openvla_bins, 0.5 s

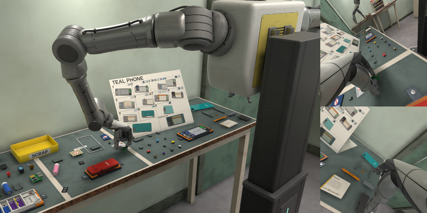R 433 -46 1670, -2 93 37, -63 -29 71, 104, tips 9 -10 133, 25 112 135, 7 113 135, -11 113 131. L -161 184 1356, 4 95 31, -76 23 -61, 4, tips 17 -36 122, 18 -66 124, 7 -47 75, -11 -44 67. Base. Camera 697, 2 -93 -37

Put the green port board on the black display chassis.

128 128 128 128 128 128 255 128 128 128 128 128 128 128 128 128 128 128 128 181 104 158 132 129 127 2 128 128 128 128 128 128 128 128 128 128 128 128 128 128 128
